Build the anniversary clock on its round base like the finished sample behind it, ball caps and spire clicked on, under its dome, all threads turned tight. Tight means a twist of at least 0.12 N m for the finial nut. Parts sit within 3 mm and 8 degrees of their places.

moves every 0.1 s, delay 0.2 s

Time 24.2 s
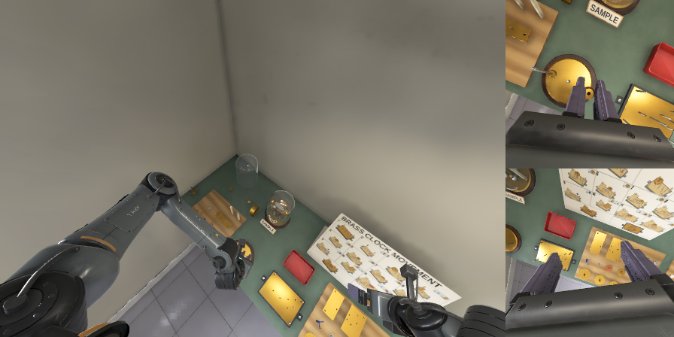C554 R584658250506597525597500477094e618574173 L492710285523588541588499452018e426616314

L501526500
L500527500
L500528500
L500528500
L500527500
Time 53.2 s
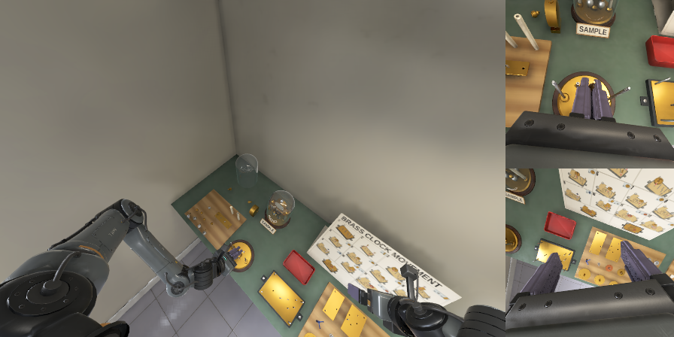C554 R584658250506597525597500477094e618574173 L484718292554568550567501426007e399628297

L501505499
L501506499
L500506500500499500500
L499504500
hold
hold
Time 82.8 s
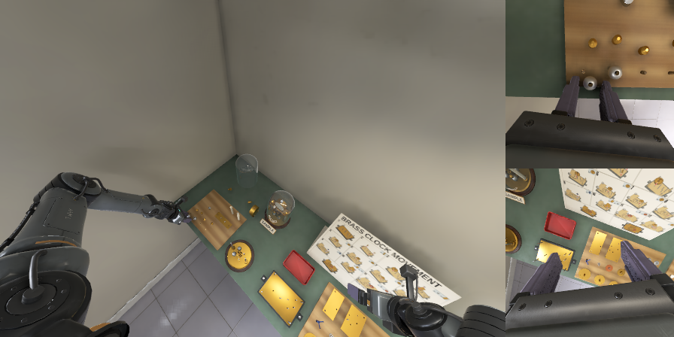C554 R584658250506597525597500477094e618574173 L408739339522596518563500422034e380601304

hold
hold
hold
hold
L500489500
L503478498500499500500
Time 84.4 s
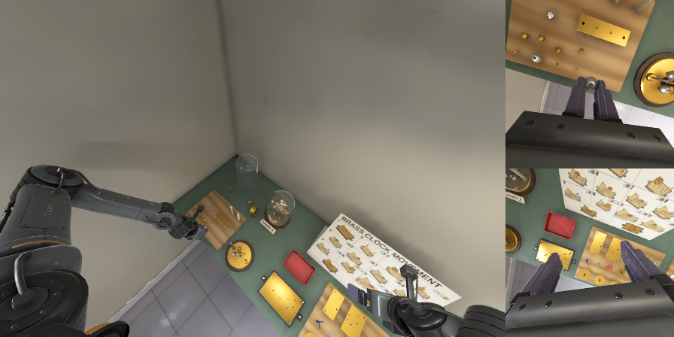C554 R584658250506597525597500477094e618574173 L442715312515596523582500443018e376592304

L550488462500489500500
L550489462500489500500
L550493463501488500500e565544508
L548499465501488500500e571548498
L534514476501490500500
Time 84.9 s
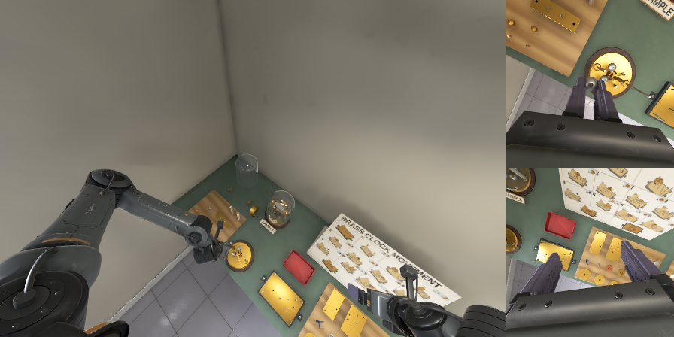C554 R584658250506597525597500477094e618574173 L469708292511596526592500461018e396607311

L517529487500493500500
L504532495
L501528499500499500500
L499524500
L499518500
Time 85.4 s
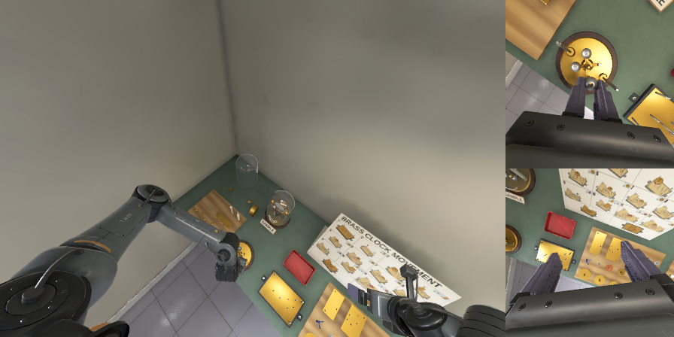C554 R584658250506597525597500477094e618574173 L482719283508596528596500473018e418623308

L500509500
L500503501
hold
hold
hold
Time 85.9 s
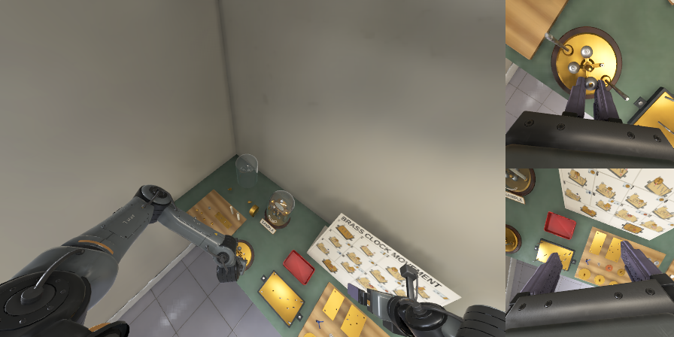C554 R584658250506597525597500477094e618574173 L482725283508596528596500473018e420624308

L500502499
L500505499
L500506499
L500505500
hold
hold
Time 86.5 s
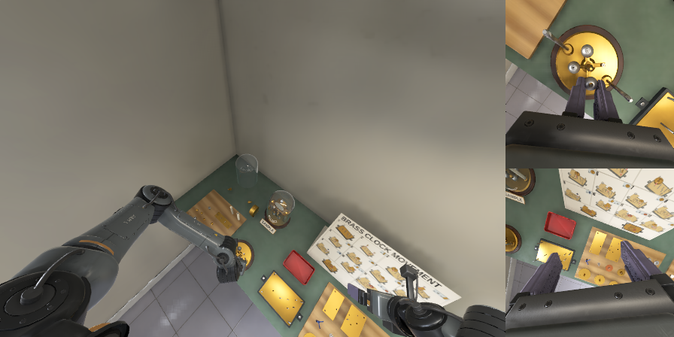C554 R584658250506597525597500477094e618574173 L482727282508596528596500473018e420624308

hold
L499501500
hold
L500502500
L500503501
L500503500
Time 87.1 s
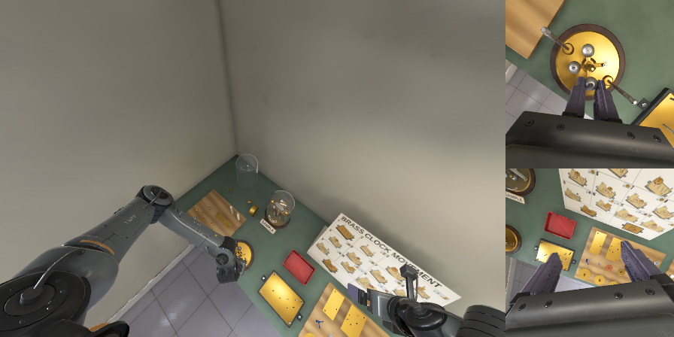C554 R584658250506597525597500477094e618574173 L482728282508596528596500473018e420624308

L500503500
hold
hold
hold
L500507500
L500514500
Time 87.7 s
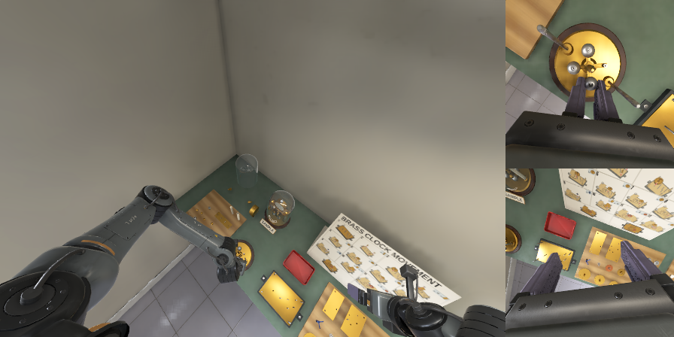C554 R584658250506597525597500477094e618574173 L482729283508596528596500473018e421625307

L500510500
L500503500
hold
hold
L500500500501500500510
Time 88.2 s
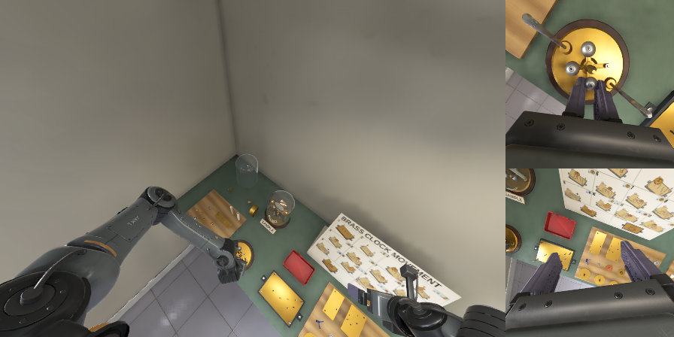C554 R584658250506597525597500477094e618574173 L482733283508596528596500473018e422625307

L500500500501500500506
L500500500500500500500
hold
hold
hold
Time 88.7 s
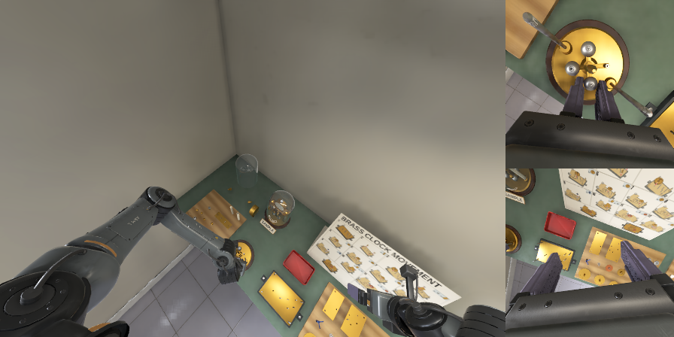C554 R584658250506597525597500477094e618574173 L482733283508595529596500473028e423625307

hold
hold
L499488496
L497474493500500500510
L493463493498501501500e485495502
L487460499496503503500
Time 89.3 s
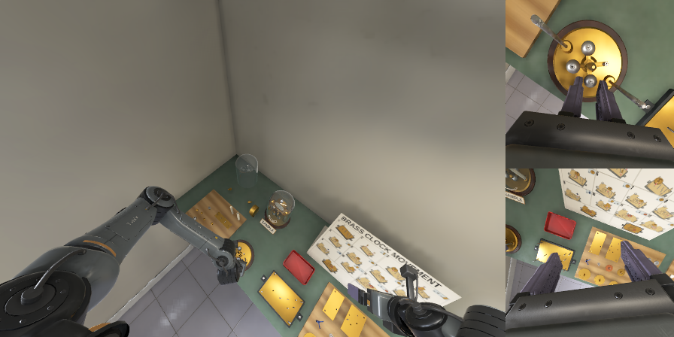C554 R584658250506597525597500477094e618574173 L482729281508595529596500473024e422625307

L474468518494505504500
L460480535492506506500
L454490545491507506500
L456498545491507505500
L456504546491506505500
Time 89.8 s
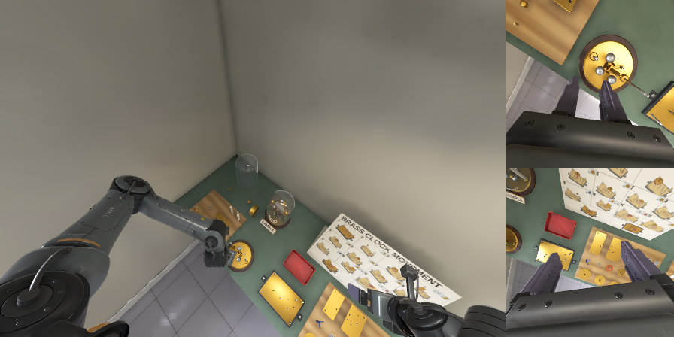C554 R584658251506597526597500477094e618574173 L468713290503598518594504465034e407615311

L456506547491506504500
L457508547491506504500
L456511546492506504500
L458514545492507503500
L458516545491507503500
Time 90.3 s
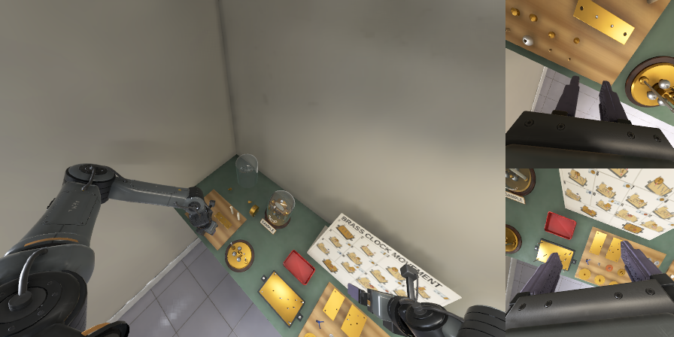C554 R584658250506597525597500477094e618574173 L444716316495600501588505454034e390600311

L459518544491507503500e516503508
L463521538491506503500
L474522525494505503500
L486521510496503502500
L494514502
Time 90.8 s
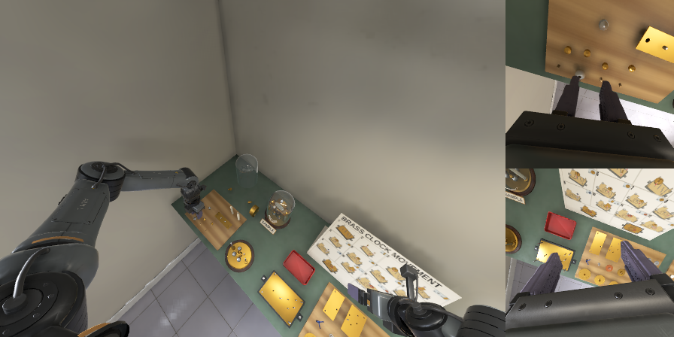C554 R584658251506597525597500477094e618574173 L423726339489598486582500443034e395601313

hold
hold
hold
L498510497
L496520496
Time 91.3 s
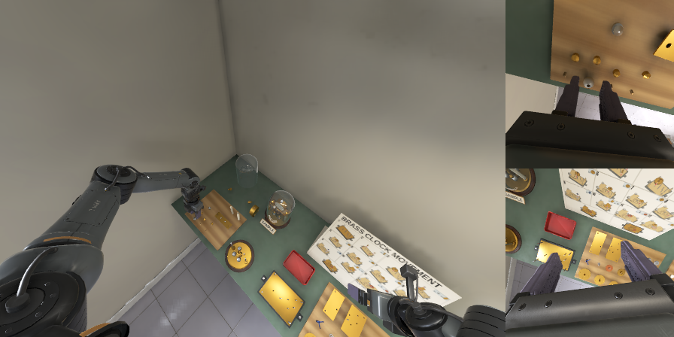C554 R584658250506597525597500477094e618574173 L420731340488598483581500441034e401605314

L497520494499500501500
L499514498
L500507499
hold
hold
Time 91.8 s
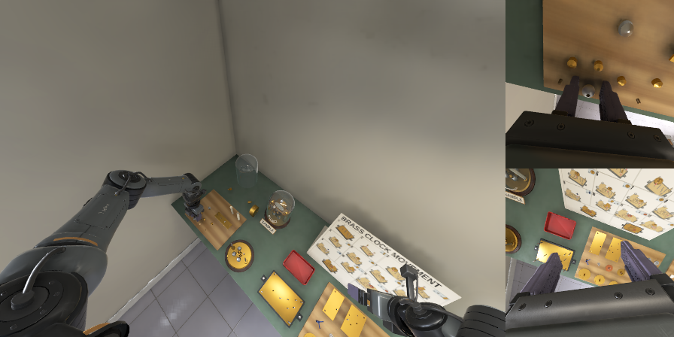C554 R584658250506597525597500477094e618574173 L419739338487598483581500441034e405611313

L500500501500500500466
hold
hold
hold
hold
hold
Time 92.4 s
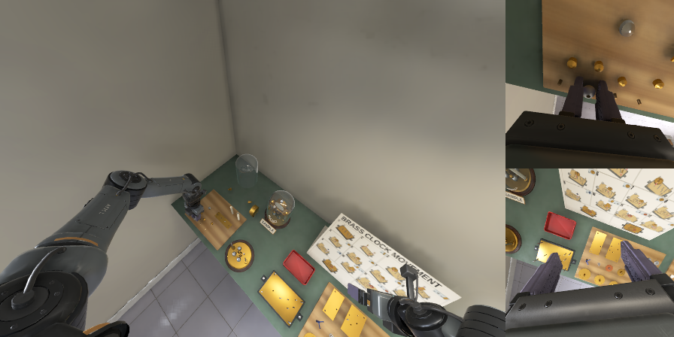C554 R584658250506597525597500477094e618574173 L419739338487598483581500441019e405611313

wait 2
L500489500
L502478499
L509470494500501499500
L520467486500502500500
L533467478500503500500
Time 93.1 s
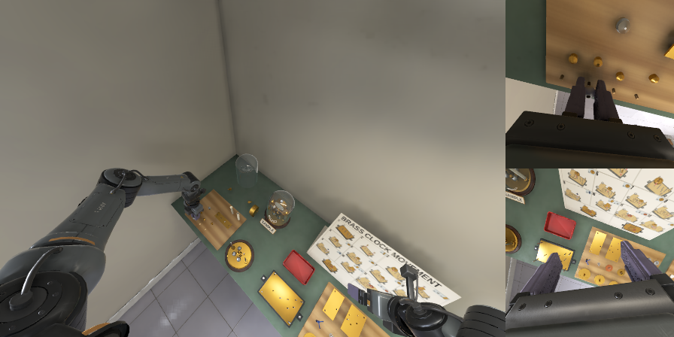C554 R584658250506597525597500477094e618574173 L419734338487598483581500441018e402608313

L543469473500503500500
L547473469499503500500
L549475468499503500500
L549477468500503500500
L550479468500503500500
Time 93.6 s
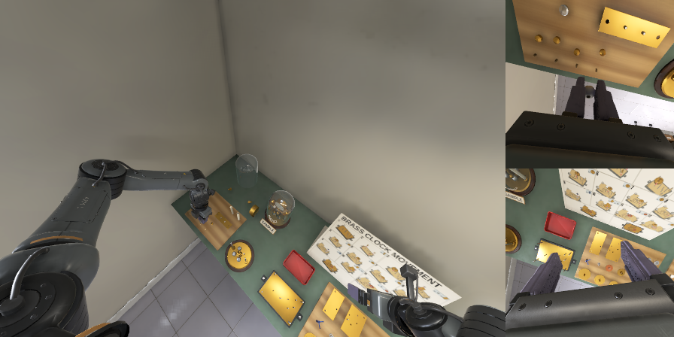C554 R584658250506597525597500477094e618574173 L438717326487598484578500437018e397600315

L550481467499503500500e532504510
L551483466499503500500e538503510
L552486466500503500500e546500511
L552491466500503500500e555497510
L550500467500504500500e557502504
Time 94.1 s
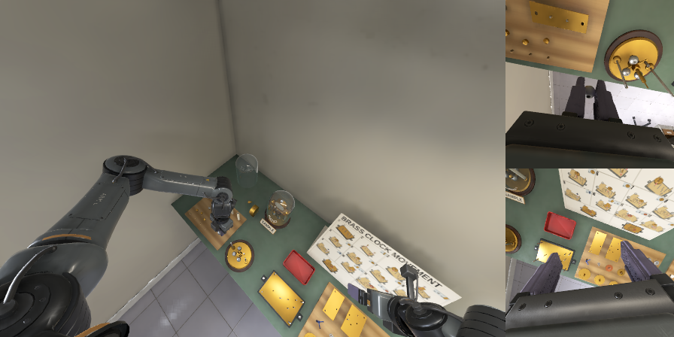C554 R584658250506597525597500477094e618573173 L465706308486598485574500433018e412601319

L546511470500504500500e552512496
L530526480e536519491
L512535492
L501534499
L500529500
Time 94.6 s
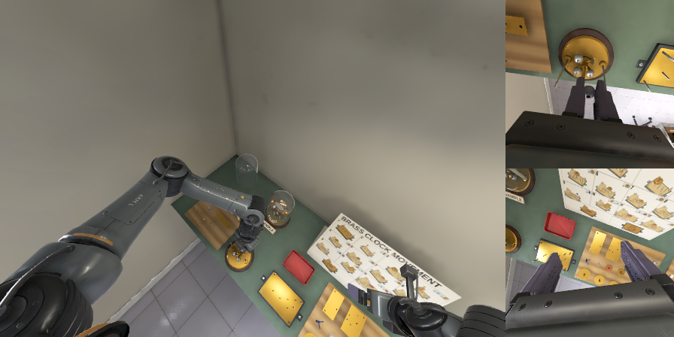C554 R585658250506597525597500477094e618574173 L490709291485598486570501428018e439605320

L500523500
L500517500
L500509501
hold
hold
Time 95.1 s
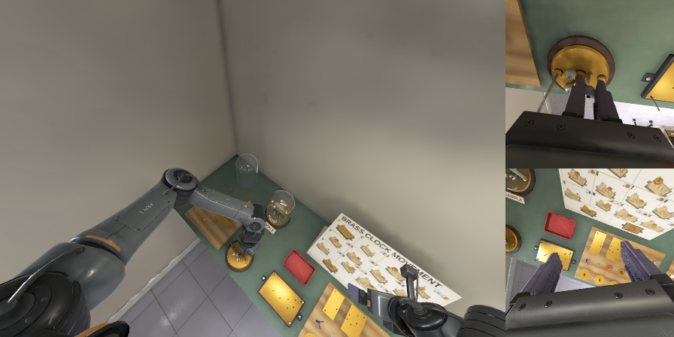C554 R584658250506597525597500477094e618574173 L490724291485598486570500429018e443613315

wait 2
L499502500
L499505499
L499506499
L500506500
hold
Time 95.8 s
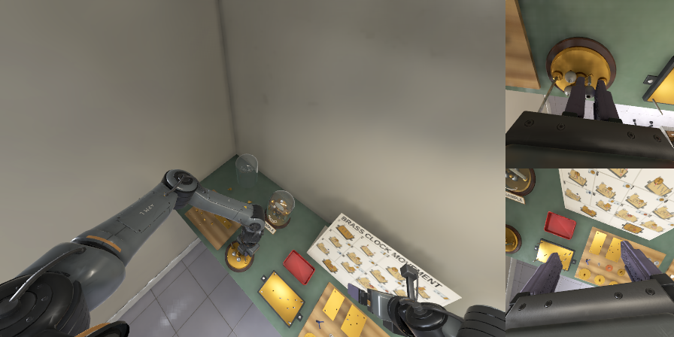C554 R584658250506597525597500477094e618574173 L490726291485598486570500429018e443614315

hold
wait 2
L500501500
L500502500
L500503500
L500503500
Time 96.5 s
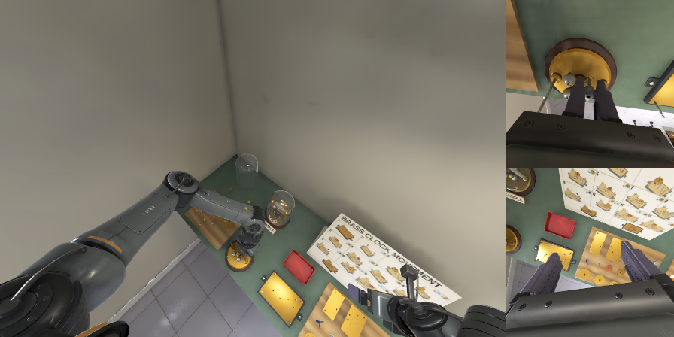C554 R584658250506597525597500477094e618574173 L490727291485598486570500429018e443615314

L500503500
hold
hold
hold
L500508500
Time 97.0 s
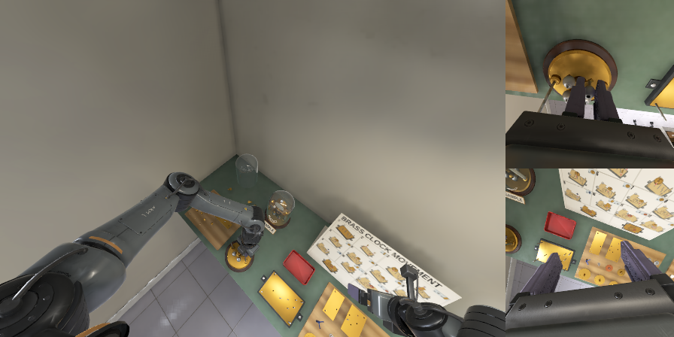C554 R584658250506597525597500477094e618574173 L490729291485598486570500428018e444615314

L500514500
L500510500
L500503501501500500500
hold
hold
